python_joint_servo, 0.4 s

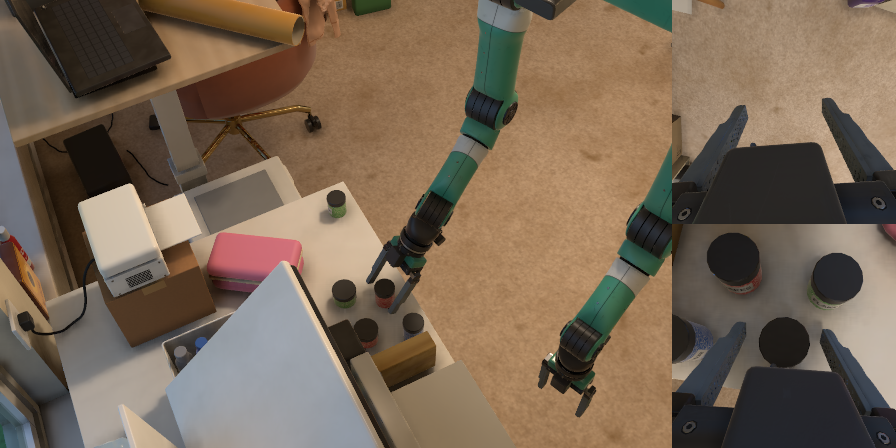R joints -5 -6 66 -21 -31 36, 315 -214 724, 52 -14 -85, -26 -97 0, 80. L joints 0 4 51 0 -55 0, 230 200 675, 0 0 -100, 0 -100 0, 80. Torso joints 384. Base. Camera 953 440 2224, -38 -46 -80, -70 71 -8
right.servo_j([-0.095, -0.101, 1.154, -0.363, -0.547, 0.621])
right.gripper.move(0.080)
left.servo_j([0.001, 0.071, 0.890, 0.000, -0.957, 0.000])
left.gripper.move(0.080)
torso.move(0.384)
base.move(0.000, 0.000, 0.000)

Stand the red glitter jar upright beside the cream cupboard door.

right.servo_j([-0.091, -0.090, 1.123, -0.373, -0.525, 0.630])
left.servo_j([0.001, 0.072, 0.889, 0.001, -0.957, -0.001])
